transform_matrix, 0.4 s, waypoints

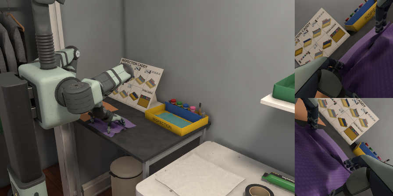R 401 61 19, 16 13 -98, 97 14 18, 81, tips 13 -7 104, 18 89 104, 3 89 106, -11 90 103. L 390 219 20, 19 -10 -98, -98 -10 -18, 81, tips 13 4 104, 18 -88 105, 3 -90 105, -11 -90 102. Base. Camera -347 -1096 757, 60 70 -38, 76 -65 0
right matrix: -0.165 0.974 0.158 0.401 0.981 0.144 0.133 0.061 0.107 0.177 -0.978 0.019; gripper: 0.081; thumb: 0.013 -0.007 0.104; index: 0.018 0.089 0.104; middle: 0.003 0.089 0.106; ring: -0.011 0.090 0.103
left matrix: 0.079 -0.978 0.194 0.390 -0.989 -0.101 -0.104 0.219 0.121 -0.184 -0.975 0.020; gripper: 0.081; thumb: 0.013 0.004 0.104; index: 0.018 -0.088 0.105; middle: 0.003 -0.090 0.105; ring: -0.011 -0.090 0.102
base: 0.000 0.000 0.000

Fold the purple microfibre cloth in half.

right matrix: -0.166 0.973 0.160 0.389 0.980 0.145 0.134 0.062 0.107 0.179 -0.978 0.017; thumb: 0.014 -0.016 0.101; index: 0.018 0.089 0.105
left matrix: 0.078 -0.977 0.197 0.382 -0.990 -0.099 -0.101 0.221 0.118 -0.187 -0.975 0.018; thumb: 0.013 0.011 0.102; index: 0.018 -0.090 0.105; ring: -0.011 -0.089 0.102
